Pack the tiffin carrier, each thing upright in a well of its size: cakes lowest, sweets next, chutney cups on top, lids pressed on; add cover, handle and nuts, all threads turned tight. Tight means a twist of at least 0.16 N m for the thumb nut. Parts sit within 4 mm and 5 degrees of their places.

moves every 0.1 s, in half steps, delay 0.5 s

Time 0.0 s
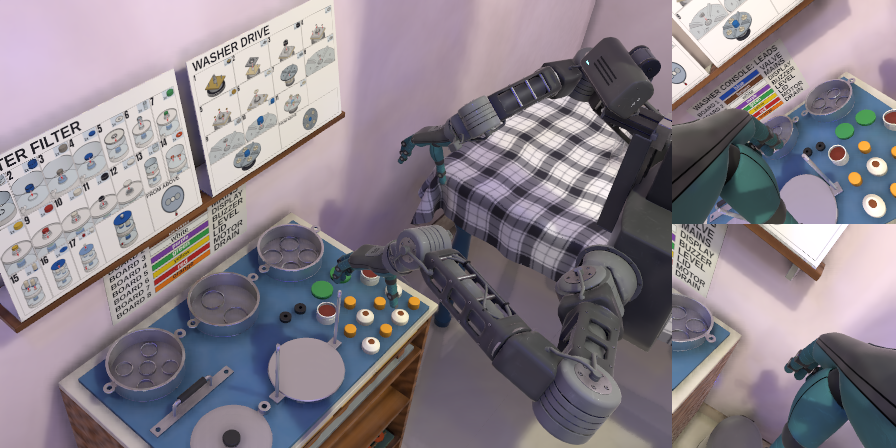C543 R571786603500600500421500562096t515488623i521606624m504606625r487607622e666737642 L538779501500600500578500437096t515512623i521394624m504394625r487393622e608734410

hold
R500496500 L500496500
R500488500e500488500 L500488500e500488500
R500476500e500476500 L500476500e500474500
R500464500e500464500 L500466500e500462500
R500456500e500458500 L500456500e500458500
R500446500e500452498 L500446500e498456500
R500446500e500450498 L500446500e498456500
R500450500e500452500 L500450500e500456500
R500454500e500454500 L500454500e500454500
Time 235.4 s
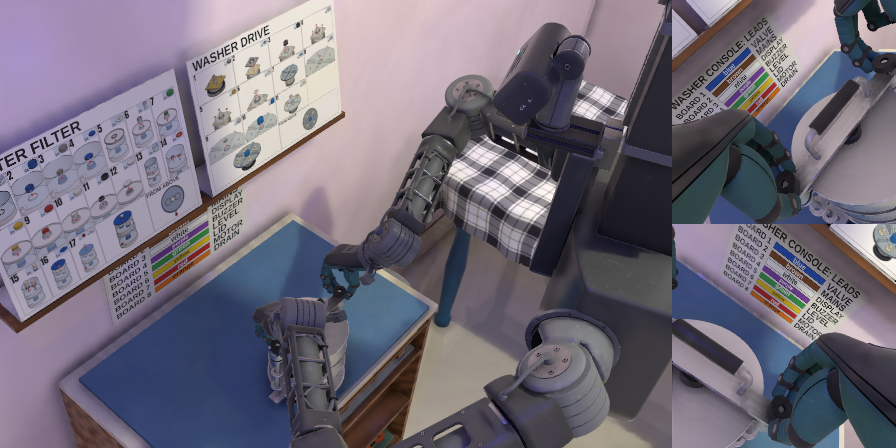C543 R524800515500600500426500567019t513529624i524563625m506563625r490541559e586721577 L495798479500600501544501410020t515471624i524435625m506436625r490459559e525744369

R497498499502564499500 L500498500502558499500i499507498
R497498499502526499500 L500500500500524500500
hold
hold
R498500501500496500500t502510498i499495499m500495498e495482498 L500500500500496500500t500491497i499505498m500504498
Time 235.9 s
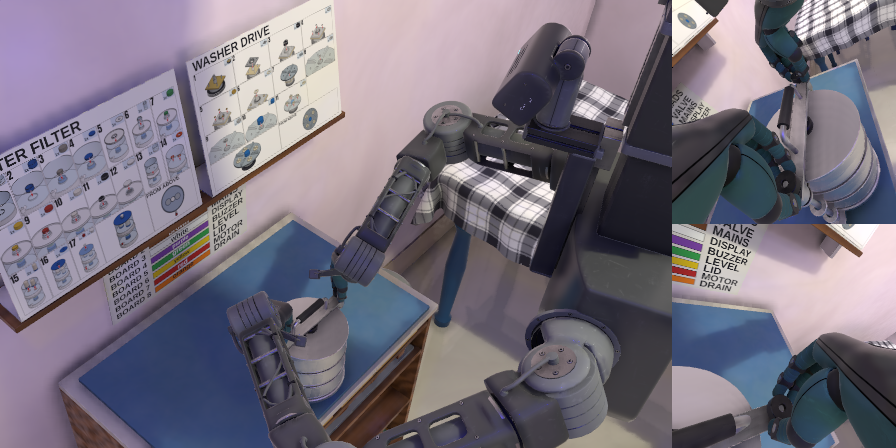C543 R524800515500600499500501600019t514529624i524564625m506563625r490542557e575728563 L495798479500600500471500404020t515471624i524436626m506436625r490457556e521740374

R498498501500488500500t501503499i500498499m500498499e493468499 L501500502500488500500t500497499i500502499m500502499
R498498501500454500500t500499500i500501500m500501500e501456513 L500500500500458500500t500501500i500499500m500499500
R498500501498420501500t500497500i500503500m500503500 L500500500500428500500t500503500i500496500m500497500
R498500501498404501500t500496500i500504500m500504500e524454540 L500500500500416500500t501504500i500494500m500495500
R500500500500406500500m500503500 L501500502500418500500i500496500e515506465
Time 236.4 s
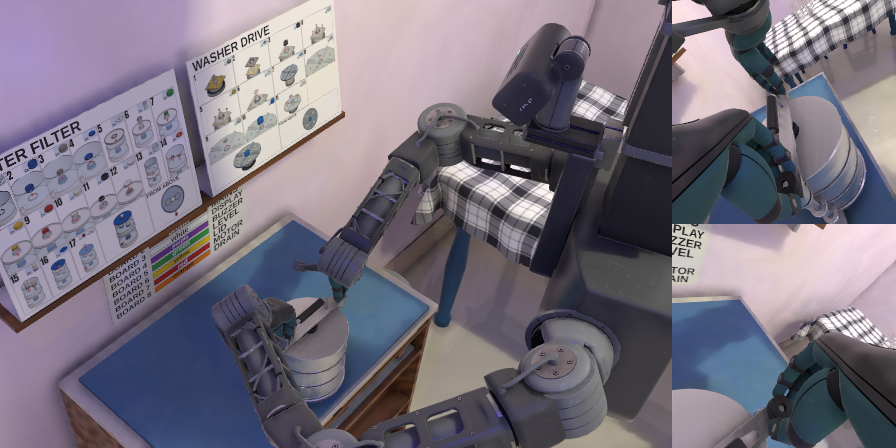C543 R524800515501600500519500598019t514529624i524564625m506563625r490542556e571727559 L495798479500600501455501411020t515471624i524436626m506436625r490457556e520741379

R500498500500410500500i500501500m500503500e538472547 L500498500500418500500
R502500499500410500500r500499505 L502500499500418500500m500499500r500502504
R503500501500410500500t501500500i500501500r500498506e551472552 L501498502501418502500t500499500r500501505
R501500502500404500500i500501500r500498507 L499500503501412502500r500501505
R499500503500396500500r500499505e564464553 L499500503500404500500m501500500r500501506
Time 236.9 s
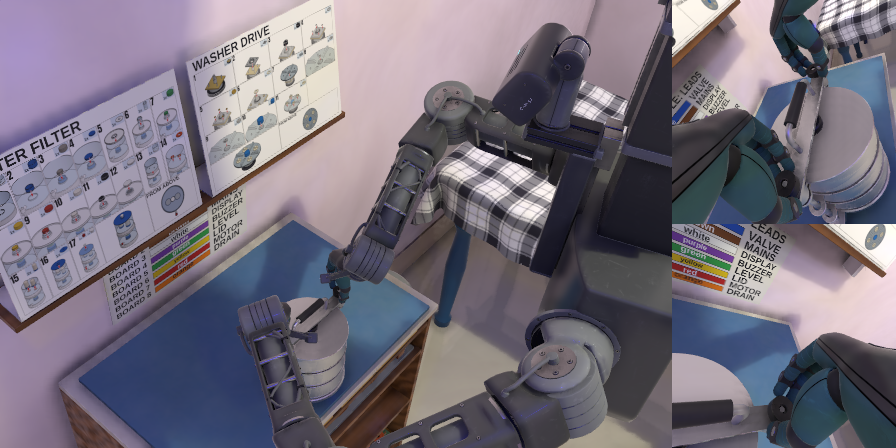C543 R524800515500600500464500593027t514525624i524568625m506567625r490542556e573717564 L495799479500600500503500400028t515475624i524431625m506432625r490457556e522739372

R501500502497388499500e563460545 L501500502500400500500
R501500502497388499500r500500502e547448528 L499500503500398500500r500501504
R498500501498394501500 L498498501500404500500
R500502500498402501500 L498500501498412501500
R498498501498422501500 L499502498498428501500
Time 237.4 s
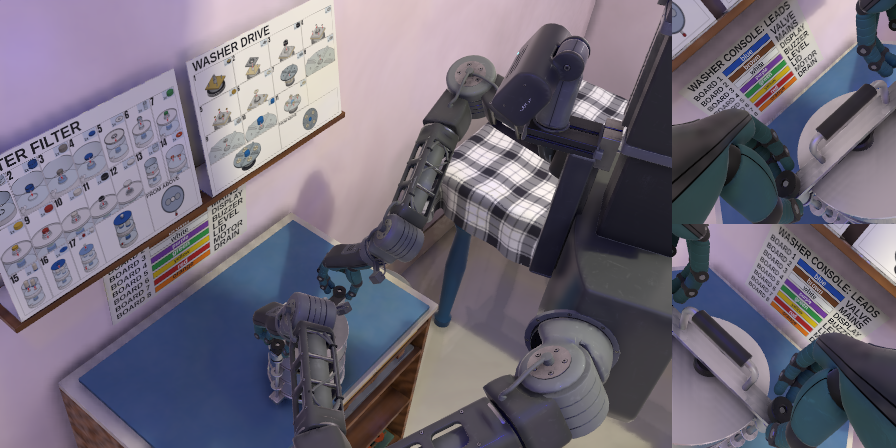C543 R524800515500600501407500536030t515524624i524569625m506569625r490540563e585709576 L495798479500600500570500429030t515476624i524430625m506431625r490459561e525744370

R493494503498458501500e471436458 L500502500498460501500
Re488476481
hold
hold
hold
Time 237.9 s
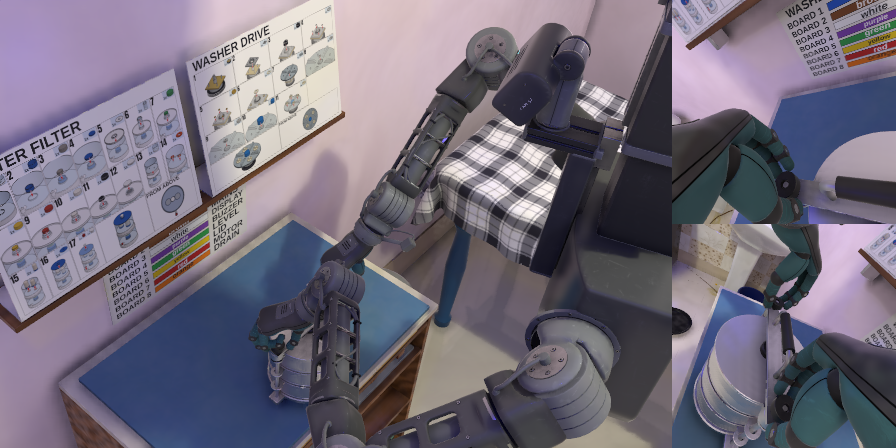C543 R525801515500600501416501446030t515524624i524569625m506569625r490540566e593695580 L495798480500600502600500504030t515475624i524430625m507431625r490460566e526754386

hold
R502502499
hold
hold
hold
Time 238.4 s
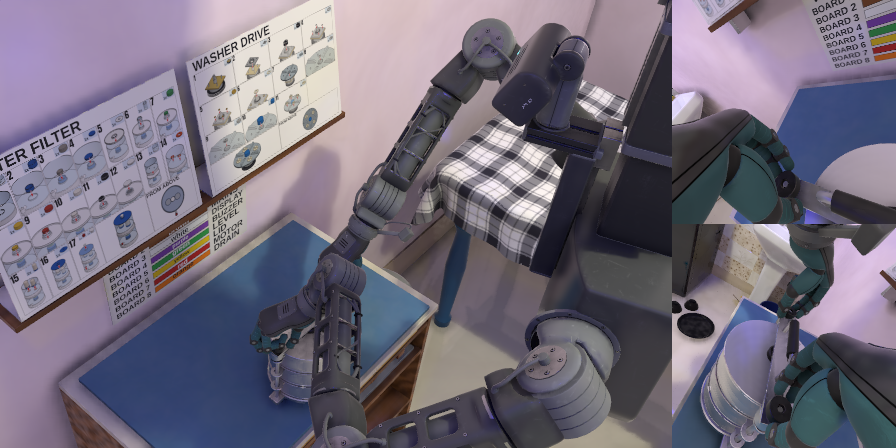C543 R524800515500600500422500437030t515524624i524569625m506569625r490540566e589687575 L495798479500600501599500515030t515475624i524430625m507431625r490460566e526757391

R500500500500502500500t500505500i500496500m500495500 L499500498500502500500t500495500i500505500m500505500
R503498501500506500500 L499498498500506500500
R502498499500508500500m500495500e516528522 L499500498500508500500i500505500m500505500
R502500499500514500500t500499500i500496500m500494500e525544533 L500500500500514500500t500501500i500505500m500501500
R501502497502540499500m500499500 L500500500500536500500t500497499i500502499m500502499
R502502499502570499500t501499500i500496500e535598541 L502500499500562500500t500492498i499503499m500504498r500500499
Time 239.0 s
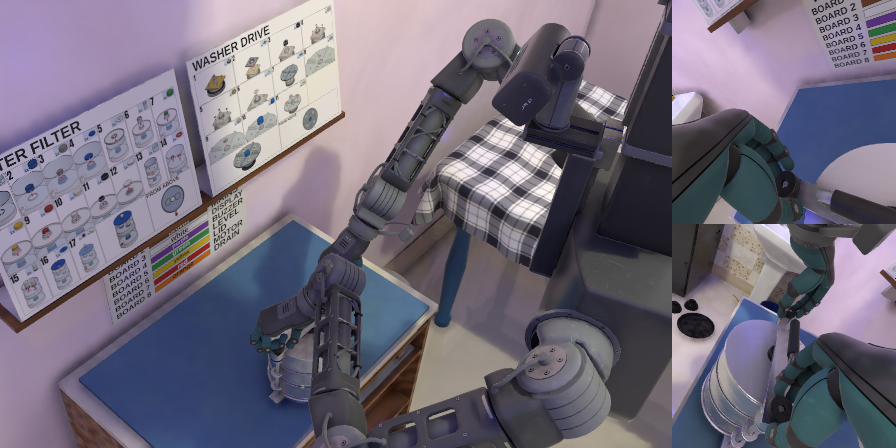C543 R524800515500600500422500437030t515524624i524569625m506569625r490540566e589687575 L495798479500600501599500514030t515475624i524430625m507431625r490460566e526757391

R501502502500592500500t501505499i499500500m500497498 L503502497500580500500t500487497i499503499m499506498r500500497e495466428
R499500503501604502500t501510498i499498499m500493497r500500498 L499500498500592500500i499504499
R499500503501610502500t501514497i499496499m500490497r500500497e455550471 L499500498499598498500t499489497i499505499m500507498r500500497
R501500502501612502500i499494498 L499500498500600500500r500500497
R499500503501608502500r500500497e433536446 L497500499502596499500t498489497
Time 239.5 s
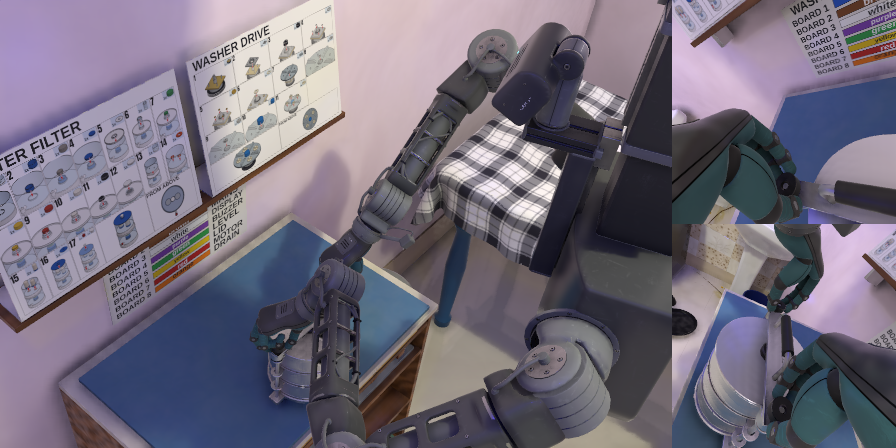C543 R525800515501600501411501455023t514526624i524563625m506565626r490540566e594697582 L495798480500600501600500495022t516472624i524437625m507435625r490460566e526755387

R501500502502600499500r500500497 L499500498502588499500r500499497e488452477
R501500502502592499500t500507498i500498499m499493497e442526442 L497500499502582499500
R501500502502590499500t500508498r500500497e450524445 L497500499502580499500r500499497
R501500502502588499500 L497500499500580500500
R500500500502590499500m500494498r500501497 L497500499500582500500
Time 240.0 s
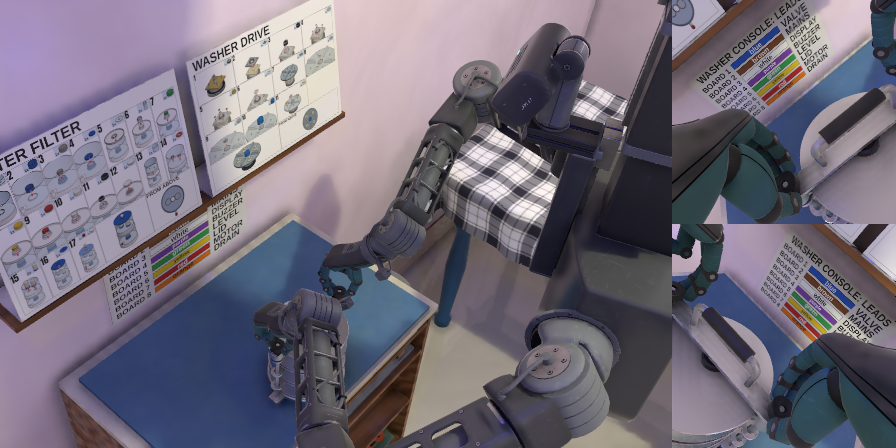C543 R524800515500600499411500545020t516529624i523563625m507564626r490540563e590714580 L495798479499600500564500423019t517470624i523436625m506435625r490460561e525746371

R502500499500596500500e469526452 L498500501499586498500t498489497r500499498
R502500499500584500500e468494457 L498500501499578498500
R500498500502548499500t499510497i499496499m500492497r500501499 L498500501502546499500
Rt499511497
R502500499500502500500t499508498i499497499m500493497r500501499 L500500500500502500500
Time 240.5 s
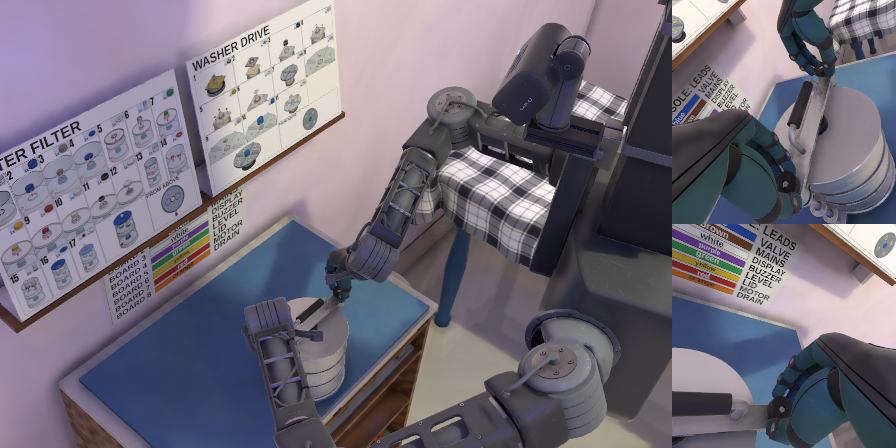C543 R524800515500600500473500596020t516529624i524563625m506564626r490540559e576722566 L495798479499600501496501400019t517470624i523436625m507435626r490459557e522738370

Rt499509498r499501499 Lt497493498i500503499m500505498r500499500
Rt499510497i499496499m499492497
Rt499506498i500498499m499495498 Lt498495499i500502500m500503499
R500500500500494500500t500501500i500499500m500499500r501500500 L499500498500496500500t500499500i499500500m500501500r500501500
R500500500500478500500t500498500i500502500m501502500r501499501 L499500498500480500500t500501500i499498500m500498500
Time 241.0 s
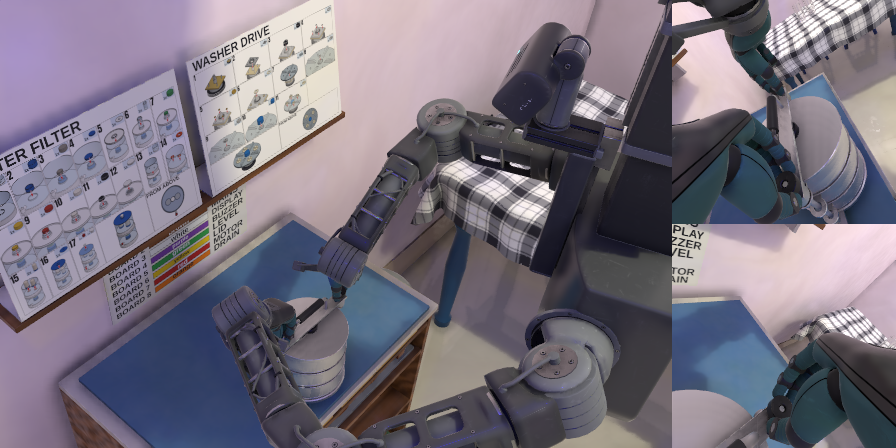C543 R524800515500600500520500598020t516529624i524564625m507564626r490542556e570724558 L495798479500600502455501411019t517470624i523436625m507435626r490458556e520739379

R500500500500444500500t500496500i500504500m501504500e509470522 L499500498498450501500t500503500i500496500m500496500
R500500500498416501500i500504500m500504500 L501502497498426501500t500504500i500496500m500496500
R500498500500406500500i500502500 L501500497500418500500
R500498500500410500500m500503499r500499503e530460544 L502500499502420499500e514504468
R500500500500412500500i500501500m500501499r500499505 L501500502502420499500
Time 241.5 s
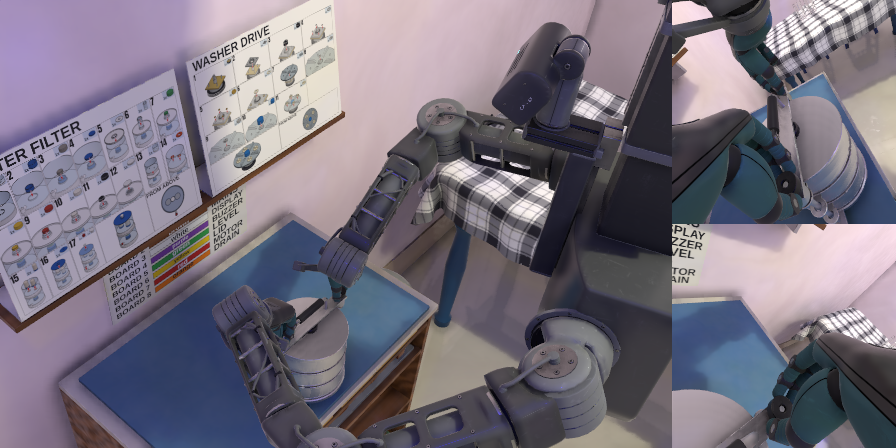C543 R524800515500600500518500598021t516528624i524564625m506565626r490543556e570724558 L495798479500600501457501410021t516471625i524436626m507435626r490457556e520739379

R501500502500412500500t499500500r500499506e543464549 L502500504502420499500r500501503
R503500501500410500500i500501501r500499506e547462547 L501500502500418500500t499500500r500501505
R500500500498402501500 L500500500500410500500m500500499r500501507
R500500500497394499500r500500503e563462551 L498500501500402500500r500501506
R501500502500390500500 L501502502500400500500
